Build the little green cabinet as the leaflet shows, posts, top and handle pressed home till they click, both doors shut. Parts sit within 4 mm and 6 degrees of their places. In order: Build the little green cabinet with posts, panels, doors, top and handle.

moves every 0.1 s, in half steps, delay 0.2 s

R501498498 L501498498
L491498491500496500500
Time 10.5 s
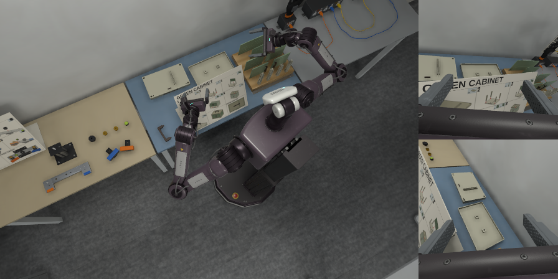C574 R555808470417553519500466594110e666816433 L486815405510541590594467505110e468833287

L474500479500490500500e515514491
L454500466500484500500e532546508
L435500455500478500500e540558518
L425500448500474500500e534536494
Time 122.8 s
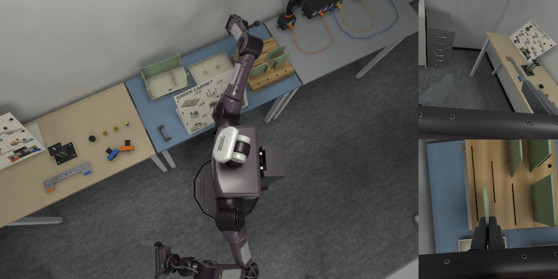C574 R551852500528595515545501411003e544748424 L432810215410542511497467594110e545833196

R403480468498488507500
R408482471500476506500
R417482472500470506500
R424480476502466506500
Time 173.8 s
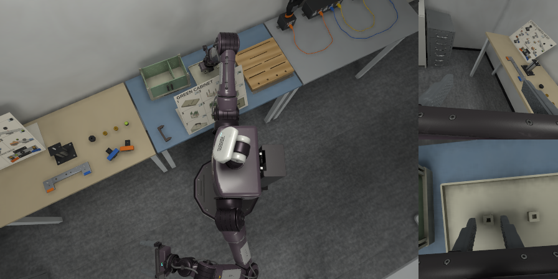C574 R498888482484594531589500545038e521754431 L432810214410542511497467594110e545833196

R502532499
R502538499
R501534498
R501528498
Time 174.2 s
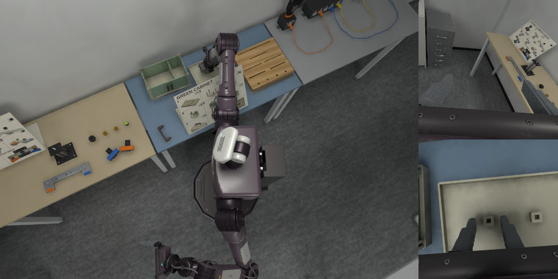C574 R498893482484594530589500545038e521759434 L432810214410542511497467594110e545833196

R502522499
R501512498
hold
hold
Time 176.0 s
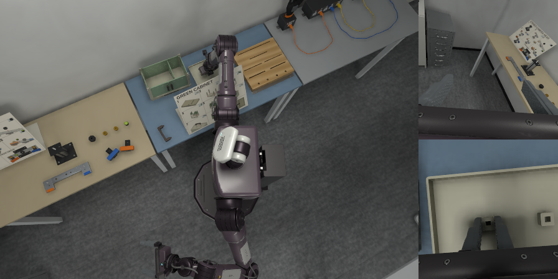C574 R498899482485594531589500545019e521763435 L432810214410542511497467594110e545833196

R501422498
R501402498
R501394498
R501394498
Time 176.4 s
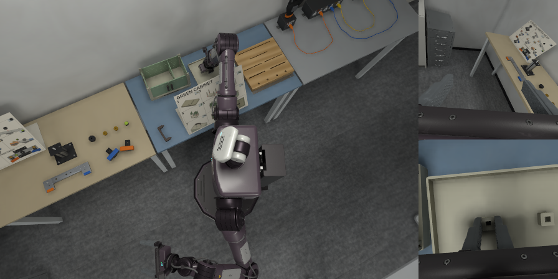C574 R498887482484594531590500545019e522750430 L432810215410542511497467594110e545833196

R495396497
R486402494e498438444
R466424489
R447450482
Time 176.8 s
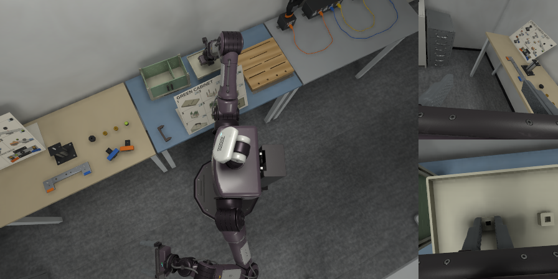C574 R496862481484594531590500545019e523735418 L432810214410542511497467594110e545833196

R427476478500502500500e492494494
R411492474500504500500e509514516
R402500472e506526527
R402500472502502499500
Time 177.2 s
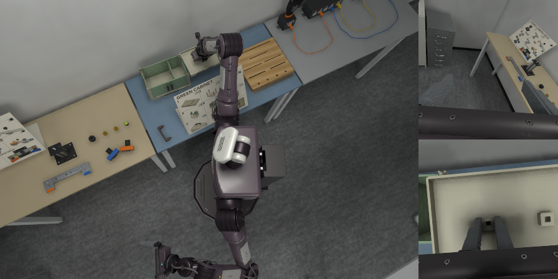C574 R483855477485594531590500543019e522733416 L432810214410542511497467594110e545833196

R404500470502502499500
R403500468500502500500
R404502470
R408502471501502502500
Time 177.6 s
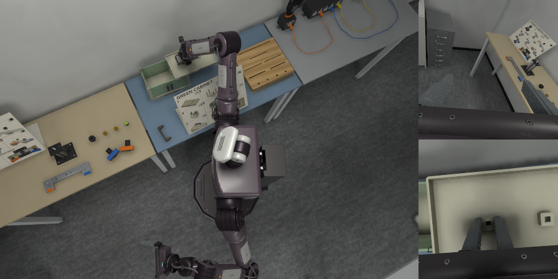C574 R461856471486594531591500542019e515738420 L432810214410542511497467594110e545833196

R419502473501502502500
R436500479e448518501
R456500484500502500500
R471498488
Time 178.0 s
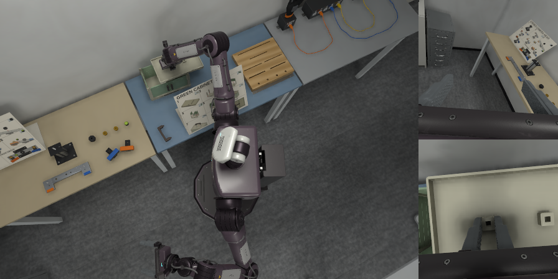C574 R440857465486594531592500540019e505743422 L432810214410542511497467594110e545833196

R488498493
hold
hold
hold
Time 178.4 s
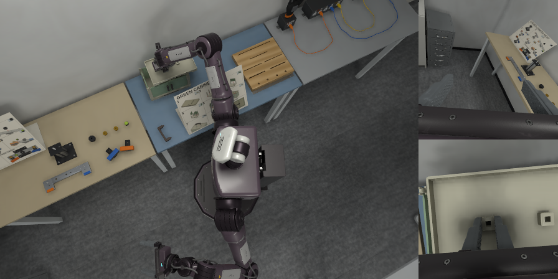C574 R436857463487594531592500539019e501744422 L432810214410542511497467594110e545833196

R483498490
R461498482
R454500478
R458502479
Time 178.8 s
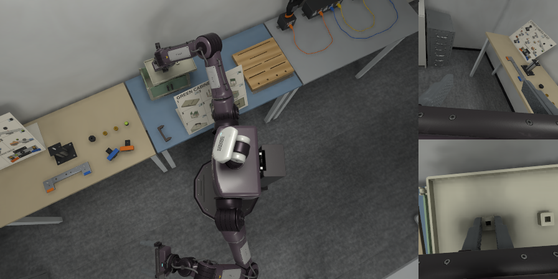C574 R433857462486594531592500539019e498745422 L432810214410542511497467594110e545833196

R475508486
R490514493
R497516497
R500514500
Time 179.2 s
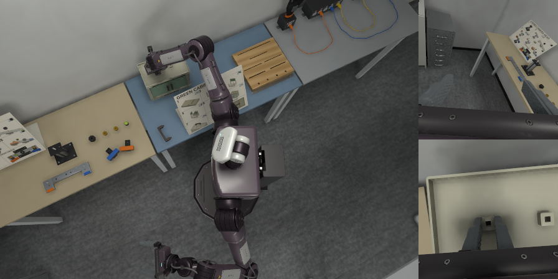C574 R425860458487594531592500540019e492748421 L432810214410542511497467594110e545833196

R502508499
hold
R504498499
hold
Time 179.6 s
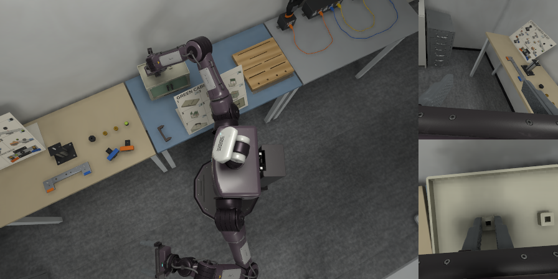C574 R425862458486594531592500539019e491749421 L432810214410542511497467594110e545833196

R504500499
R502508499
R502516499
R504518499
hold
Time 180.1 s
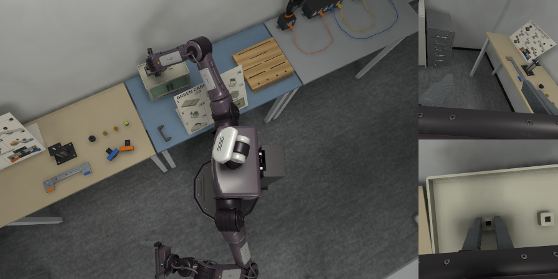C574 R425862458486594532592500540019e491749421 L432810214410541511497467594110e545833196

hold
hold
R504508499
R502500499498500501519
R502498499
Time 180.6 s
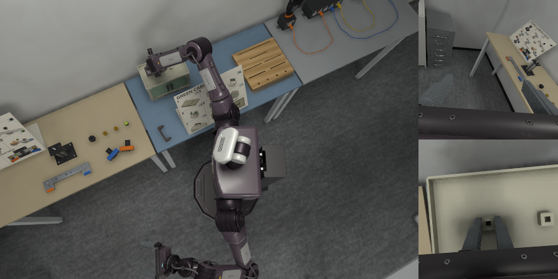C574 R425862458486594532592500540019e491749421 L432810214410542511497467594110e545833196

hold
hold
R504498499
hold
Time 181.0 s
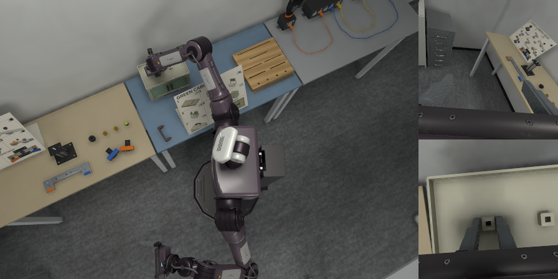C574 R425862458486594532592500540038e491749421 L432810214410542511497467594110e545833196

hold
hold
R502476499
R502454499
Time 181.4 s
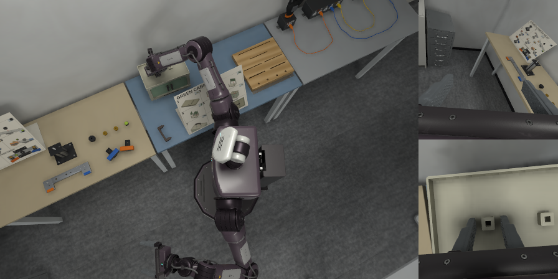C574 R425862458486594531592500540038e492749421 L432810214410542511497467594110e545833196

R501438498
R503436497
R504450499e515486496
R502468499e511498503
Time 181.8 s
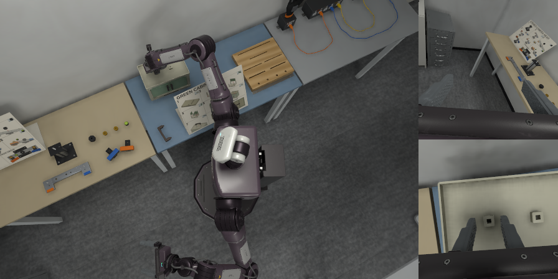C574 R425851458486594531592501540038e496743419 L432810214410542511497467594110e545833196

R500484500e503502503
hold
hold
hold
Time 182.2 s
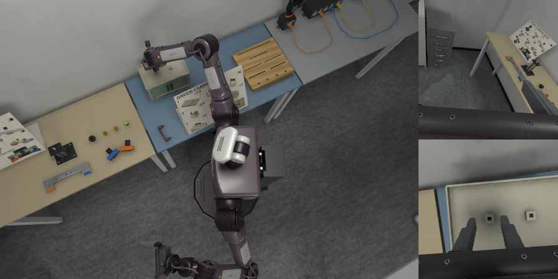C574 R425847458486594531592500540038e498743420 L432810214410542511497467594110e545833196

R504498499
B500500494
B501499483
B502499471
B503498460
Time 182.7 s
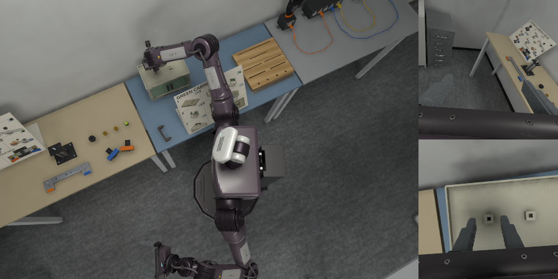C574 R427846460487594532592500538038e501743421 L431810215410542513498467594110e542833196

B503498450
B504497441
B504497434
B504496429
